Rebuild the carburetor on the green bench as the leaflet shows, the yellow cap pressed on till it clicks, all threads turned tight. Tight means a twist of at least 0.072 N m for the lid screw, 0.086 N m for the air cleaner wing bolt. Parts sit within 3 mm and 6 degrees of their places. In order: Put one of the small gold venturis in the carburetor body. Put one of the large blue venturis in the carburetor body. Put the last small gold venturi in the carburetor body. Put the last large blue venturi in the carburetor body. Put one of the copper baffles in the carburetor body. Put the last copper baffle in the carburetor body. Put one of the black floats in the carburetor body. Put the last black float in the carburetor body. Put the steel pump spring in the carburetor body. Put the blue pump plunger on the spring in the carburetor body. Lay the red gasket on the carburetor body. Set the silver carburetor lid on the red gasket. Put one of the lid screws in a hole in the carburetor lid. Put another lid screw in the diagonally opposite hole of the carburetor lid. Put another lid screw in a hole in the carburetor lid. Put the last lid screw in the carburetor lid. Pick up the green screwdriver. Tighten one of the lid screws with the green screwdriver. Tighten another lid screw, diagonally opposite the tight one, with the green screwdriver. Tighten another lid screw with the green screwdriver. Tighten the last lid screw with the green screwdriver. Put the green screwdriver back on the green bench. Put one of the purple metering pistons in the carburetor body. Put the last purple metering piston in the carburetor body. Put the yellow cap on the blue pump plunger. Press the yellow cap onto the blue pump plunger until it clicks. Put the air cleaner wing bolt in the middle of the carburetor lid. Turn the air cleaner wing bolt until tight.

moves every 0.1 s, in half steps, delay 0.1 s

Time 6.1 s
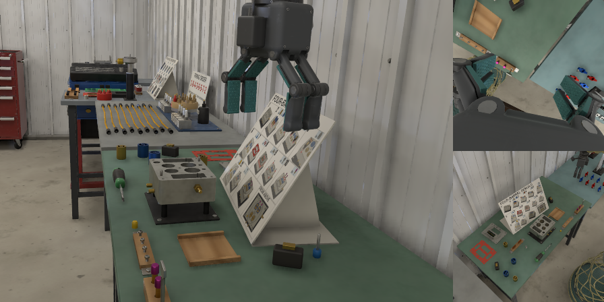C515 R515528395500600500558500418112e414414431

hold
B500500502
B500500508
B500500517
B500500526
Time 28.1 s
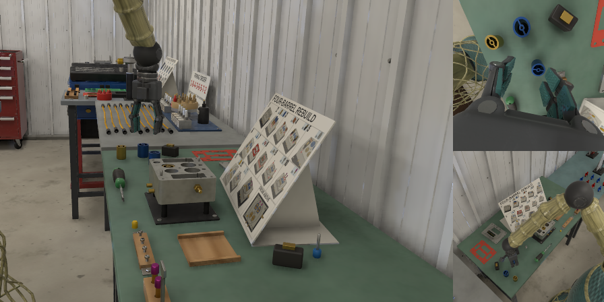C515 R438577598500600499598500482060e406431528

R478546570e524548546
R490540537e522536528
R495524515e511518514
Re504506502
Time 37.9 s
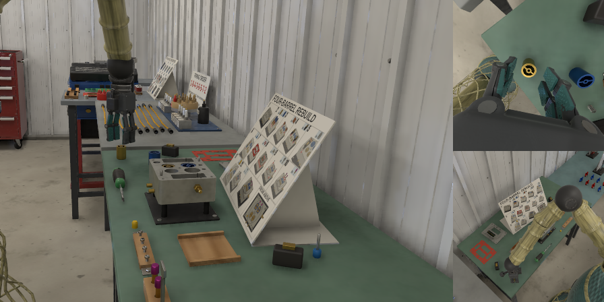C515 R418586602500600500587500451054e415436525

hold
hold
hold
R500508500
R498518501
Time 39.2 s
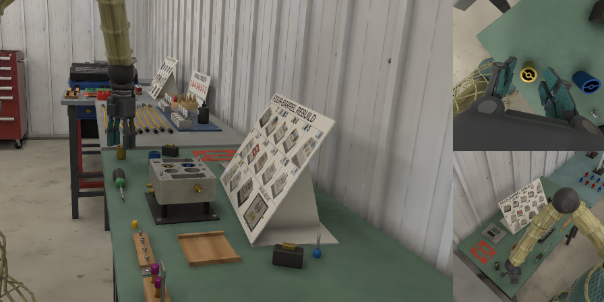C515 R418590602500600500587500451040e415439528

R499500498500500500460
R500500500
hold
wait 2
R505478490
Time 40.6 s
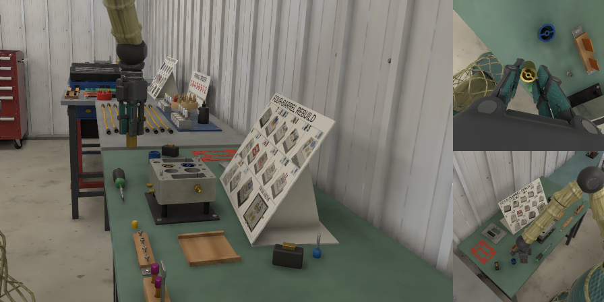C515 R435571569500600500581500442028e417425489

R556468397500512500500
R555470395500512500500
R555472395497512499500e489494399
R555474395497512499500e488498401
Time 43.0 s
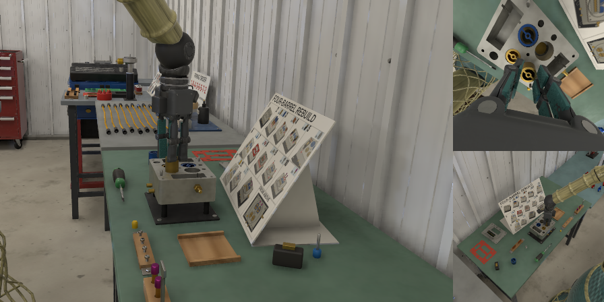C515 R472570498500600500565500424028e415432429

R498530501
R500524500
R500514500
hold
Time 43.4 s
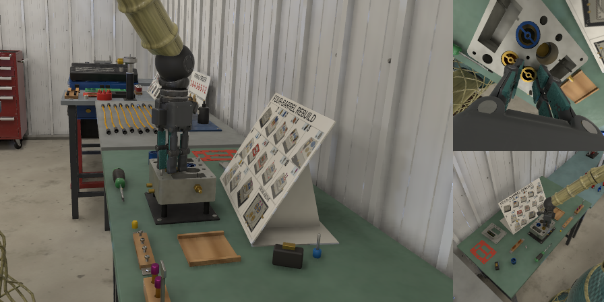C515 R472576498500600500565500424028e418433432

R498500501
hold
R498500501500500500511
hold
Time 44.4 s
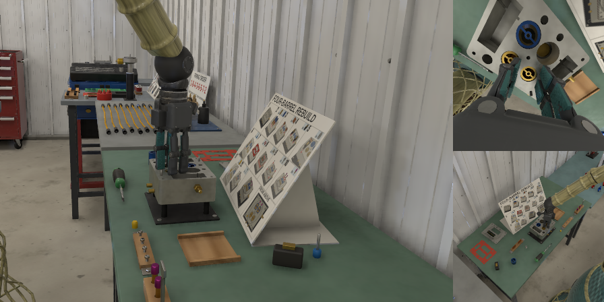C515 R472576498500600500565500424039e417433432

R485456554e492482524
R475470589498500501521e504480559
R471486612
R470496618
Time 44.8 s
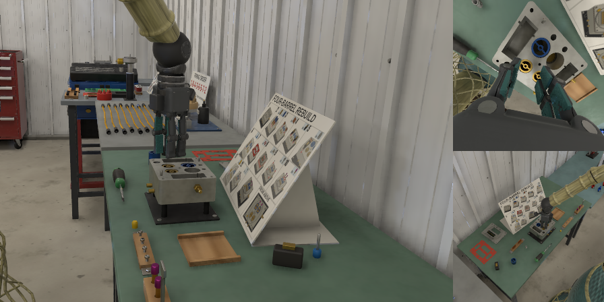C515 R468568512500600500565500424044e417428443

R469502616e520492596
R467508617e520498596
R468514619e519502602
R469518621e517506603
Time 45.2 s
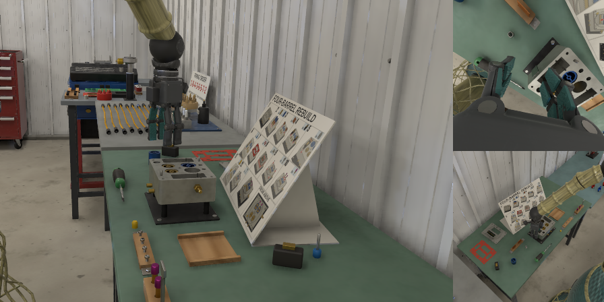C515 R461568537500600499565499424060e420427466

R469520621e515512604
R467522617e512514603
R469526616e510520602
R471532615e508526603
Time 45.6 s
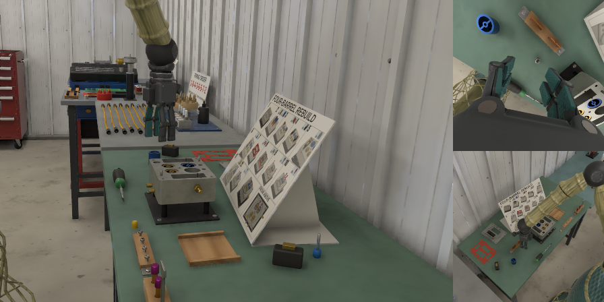C515 R454572563500600499565499424060e423430489

R472542610e508532603
R474548599e508534596
R481548568e508532573
R490542537e507526545
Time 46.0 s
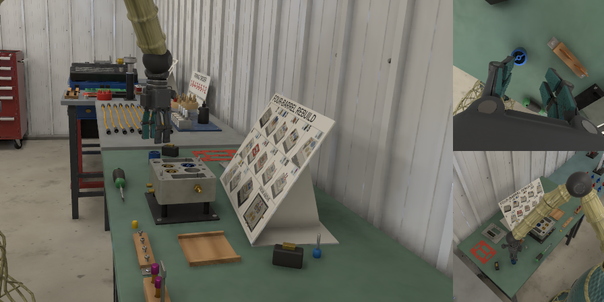C515 R448582586500600499565499424060e424437510

R497524514
hold
R500500500
hold
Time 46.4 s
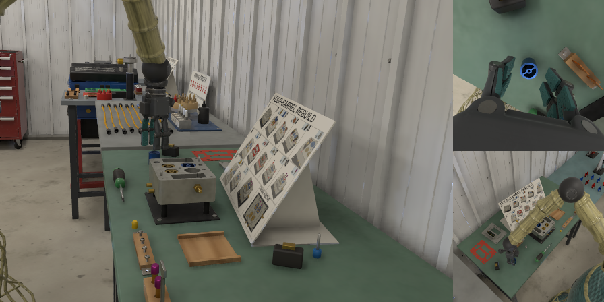C515 R448586589500600500565500424060e425439512

R500502500
R502510499
R502518499
R502522499
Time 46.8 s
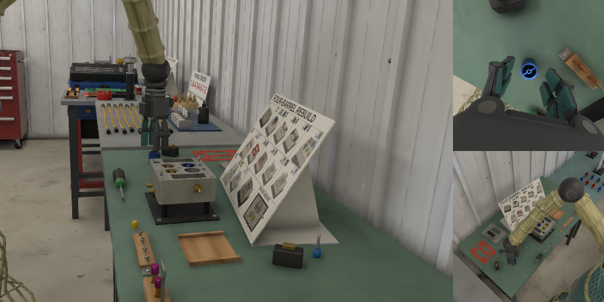C515 R448588589500600500565500424060e425440513

R500520500
hold
hold
R499498498500498500460
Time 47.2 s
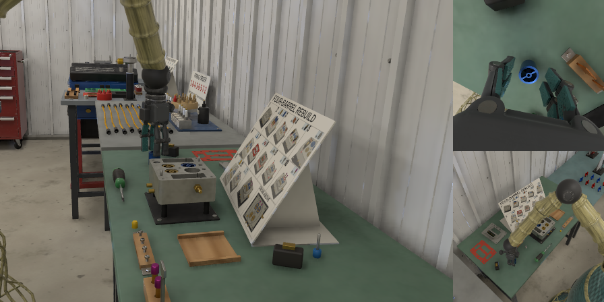C515 R448591589500600500565500424060e426441515

R500500500500498500460
R500500500500500500460
R500500500500500500460
R500500500500500500490
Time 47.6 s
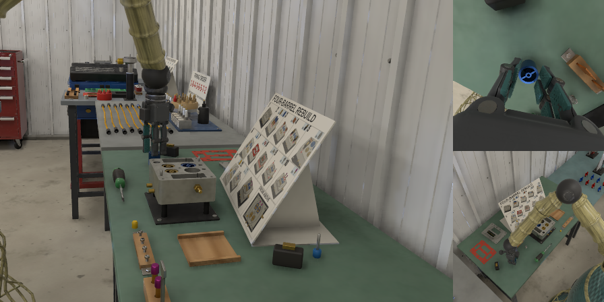C515 R448591588500600500566500425035e426441514

R500500500500500500490
R500500500500500500490
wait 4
R505474490500504500500
R512450474500508500500
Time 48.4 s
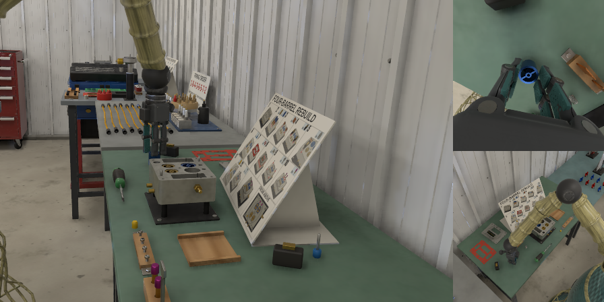C515 R448589588500600500565500424035e425440513

R522436444500520500500e485456434
R532436416500534500500e479452421
R541442399500544500500e475452414
R544448393499548498500e472456421
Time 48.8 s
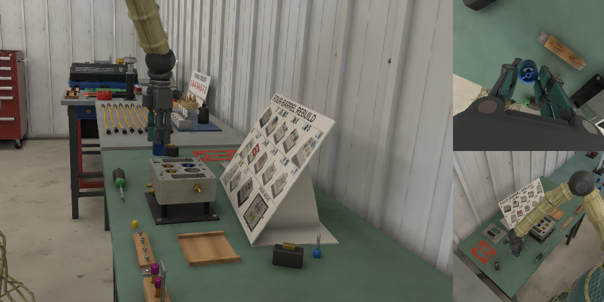C515 R455576571500600501546501411035e421430497

R545454391497550499500e471460426
R545458391498552501500e469466432
R547462390498552501500e469470435
R546464389497552499500e469474439
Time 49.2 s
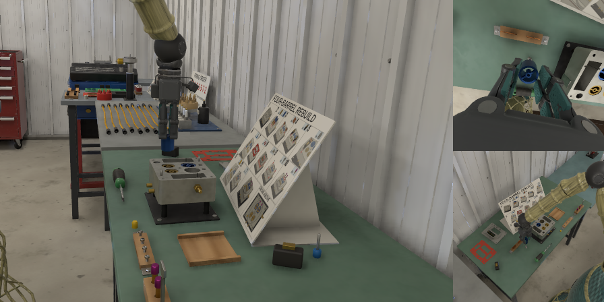C515 R465566547499600501509501400035e415422480

R545468387499550498500
R547472386499550498500
R548476388497552499500
R548480388497550499500e482490460
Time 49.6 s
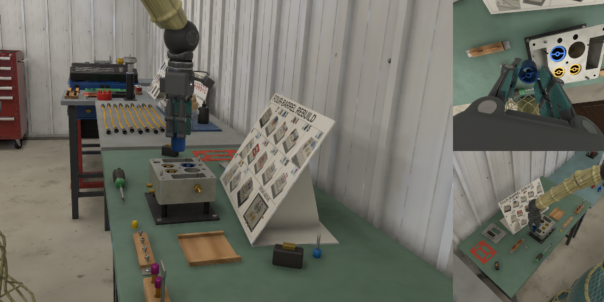C515 R475560522500600501471501404035e409418468

R545492391497540499500e494498457
R540508402497530499500e504506465
R528526435497518499500e515512483
R515534472e520514502
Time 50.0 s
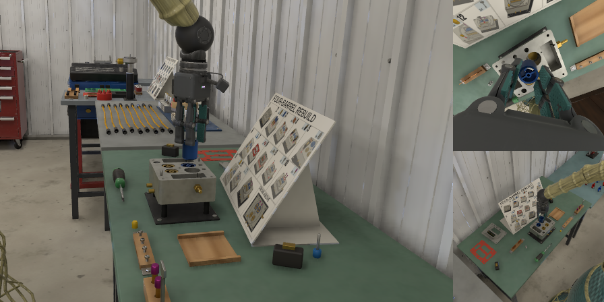C515 R483562502500600500449500414035e409419459

R506524494e513508509
R502508499500500500500e503502505
hold
hold
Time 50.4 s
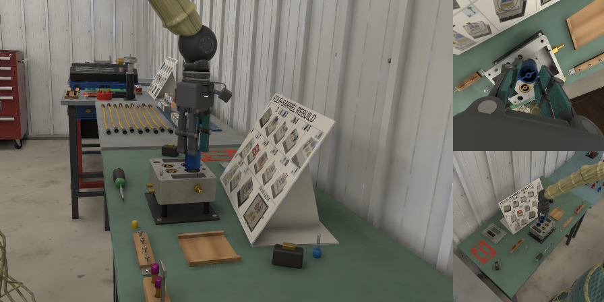C515 R484565501500600500449500414035e411420460

R499502503
R499506503
R500516500
R500528500
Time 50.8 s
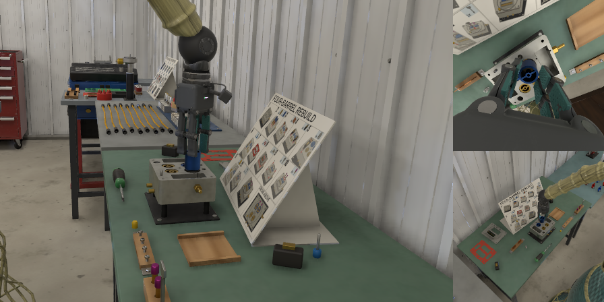C515 R484567501500600500449500414035e412421461

R500534500
R500534500
R498530501
R498526501
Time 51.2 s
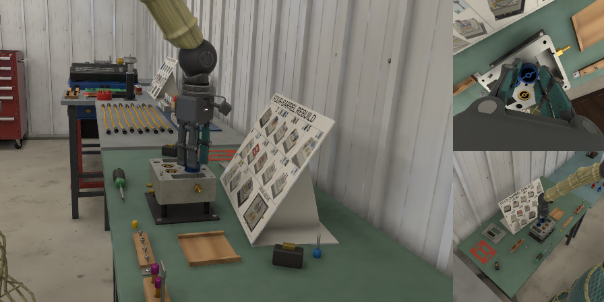C515 R484574501500600500449500414035e417424463

R500514500
hold
R498502501500502500500
hold
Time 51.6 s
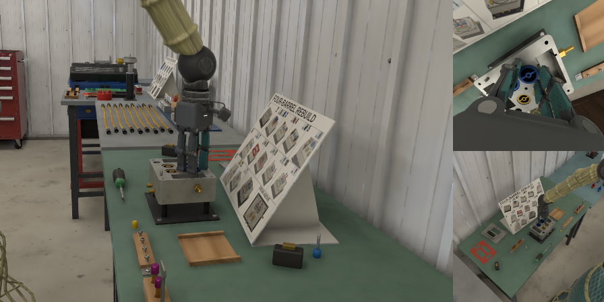C515 R484576501500600500449500414035e417425464

R498500501500500500500
R500500500500500500510
hold
hold
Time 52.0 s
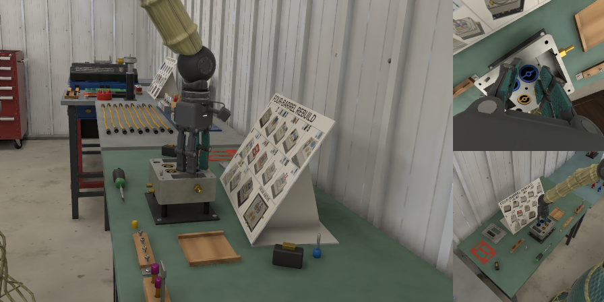C515 R484576501500600500448500414045e417425464

hold
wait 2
R498476508e489490493
R494454525500504500500e475480501
R490454563500516500500e474478542
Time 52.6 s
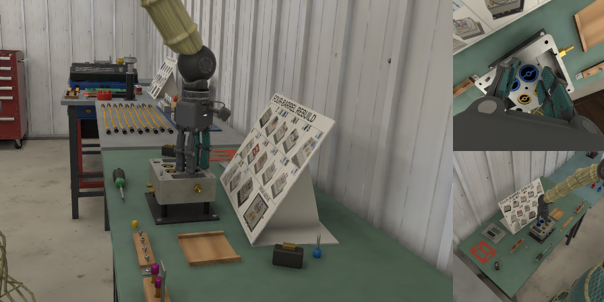C515 R484573502500600500448500415045e415423464

R483472600498526501488e482484584
R482492622498534501500e488492609
R481506625500538500500e492500616
R480516623502540499500e493510617
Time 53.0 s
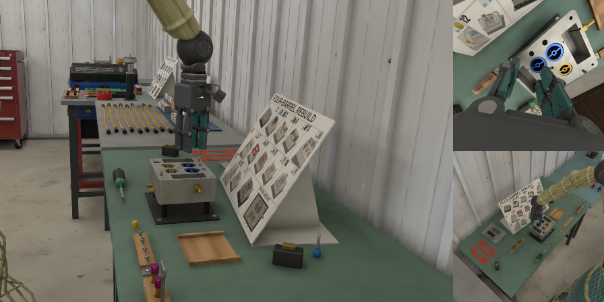C515 R480568524500600500431499427033e412421486

R481522625502540499500e490516617
R481530628500540500500e490524617
R481536625500538500500e491532614
R482546615502536499500e495538609
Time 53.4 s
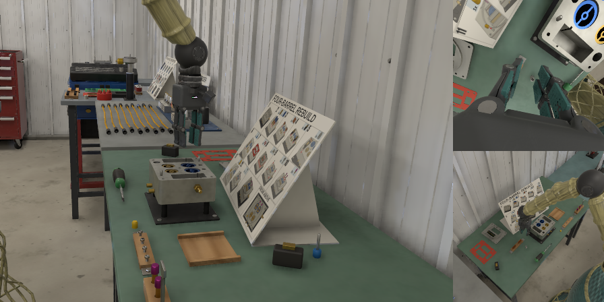C515 R476573551500600499413499451033e409426512

R484554602502532499500e499544600
R490554570502522499500e507540571
R493548538502510499500e513532539
R499528513
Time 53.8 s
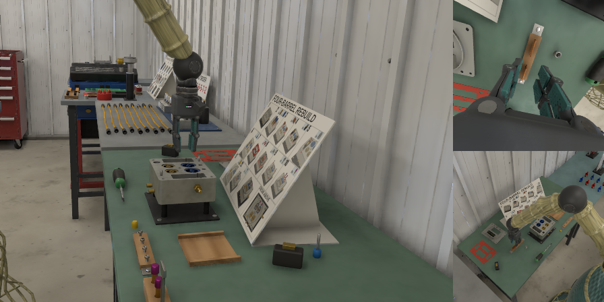C515 R473584570500600499405500469033e410434529

hold
hold
hold
R503512501500502500483
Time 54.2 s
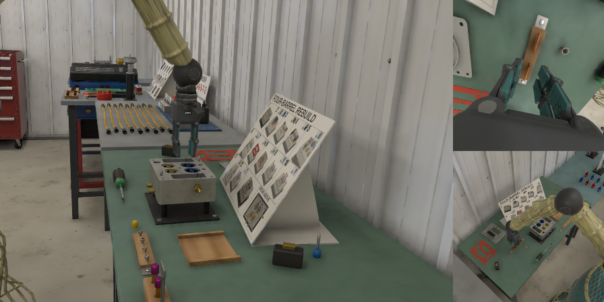C515 R473586571500600500405500469033e410435529

R503524501500504500500
R501526502
R501518502
R499510498
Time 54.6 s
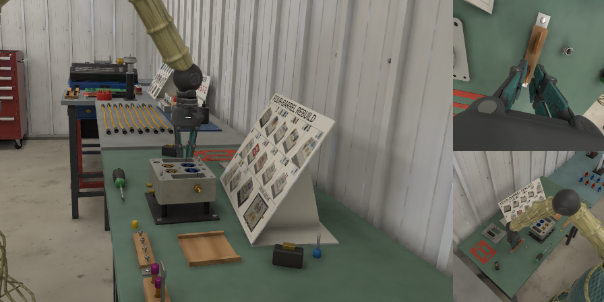C515 R473591571500600500404500471016e413438531

R499504498
hold
R501500502500500500484
hold
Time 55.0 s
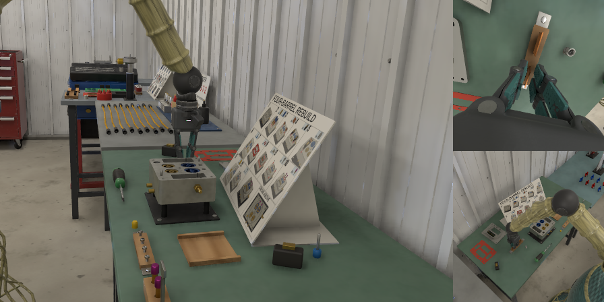C515 R473592571500600500404500471016e413438531

hold
hold
hold
hold
R497478499
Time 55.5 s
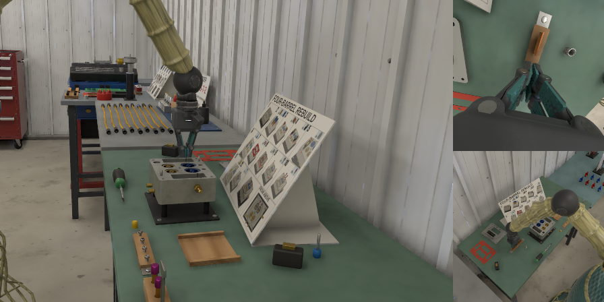C515 R474592571500600500404500471001e413438531

R498452497
R502428485
R505416466
R508418438e475446433
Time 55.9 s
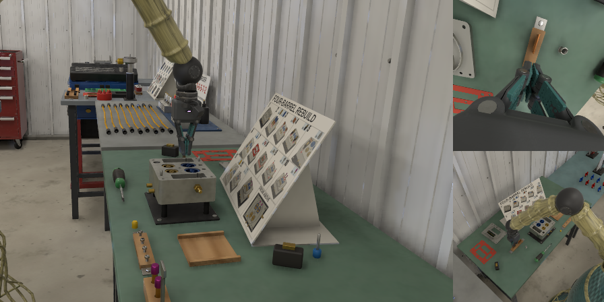C515 R474580569500600500404500471001e407430525

R511426415e481450420
R513442400e487458419
R514454394e489466422
R514466390e493472424
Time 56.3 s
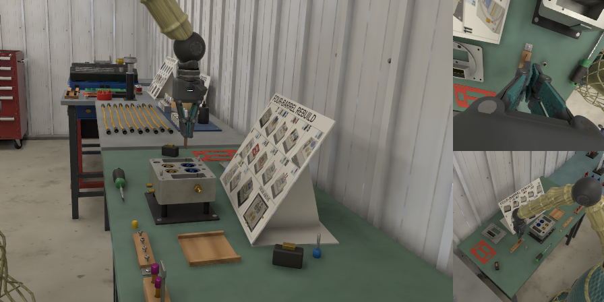C515 R476566550500600501404500471001e403420507

R514474390e495478428
R513488393e501484431
R512502403
R509518435
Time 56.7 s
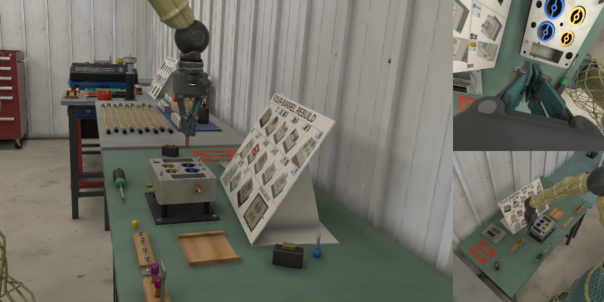C515 R479562526500600501404500471001e404416492

R504528469
R501520490
R501508497
hold
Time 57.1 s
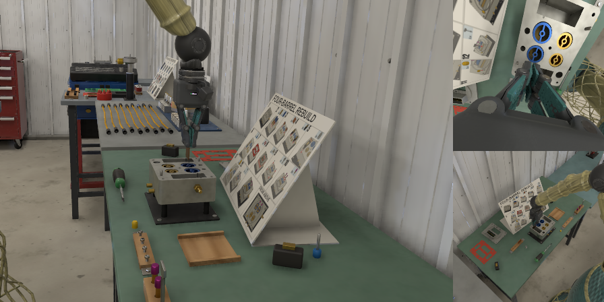C515 R480566520500600500404500471001e406418491

hold
R500500504500498500500
R500502507
R499506503
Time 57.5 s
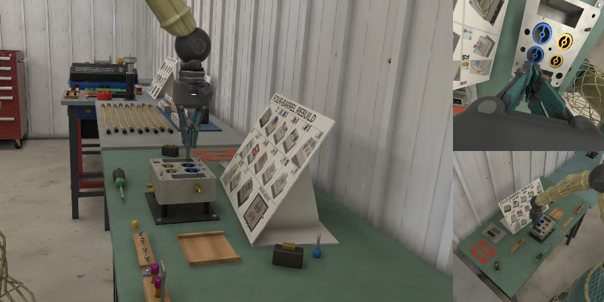C515 R480566520500600500405500470001e406418491

R500510500
R500508500
hold
hold
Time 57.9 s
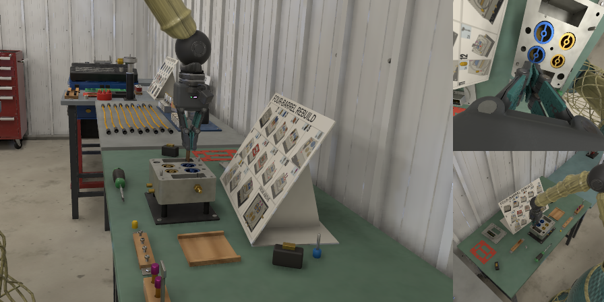C515 R480568520500600500405500470001e407419491

hold
R500510500
R500522500
R498526501
R498526501
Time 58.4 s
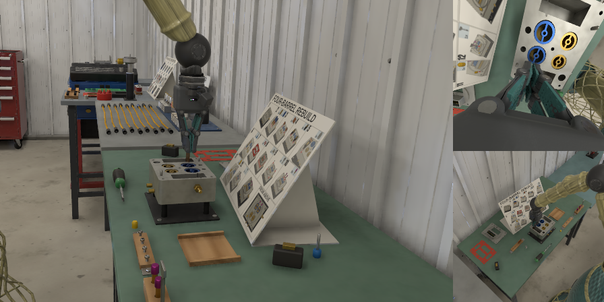C515 R480571520500600500405500470001e409420492

R500524500
R500520500
R500512500
hold
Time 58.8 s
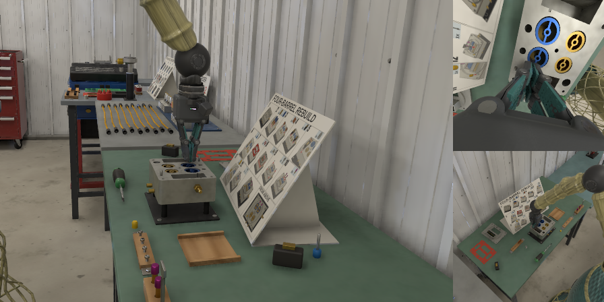C515 R480576520500600500405500470001e412422494

hold
hold
hold
R500500500500500500510
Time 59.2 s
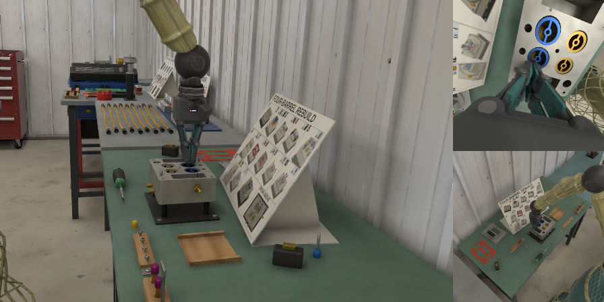C515 R480576520500600500405500470001e412422494

R498500501500500500506
hold
hold
hold
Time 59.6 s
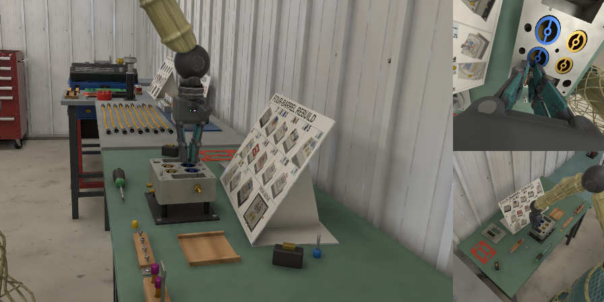C515 R480576520500600500405500470012e412422494

hold
R501480509
R499462522
R496468557e480492524
R493490591500500500521e491506550
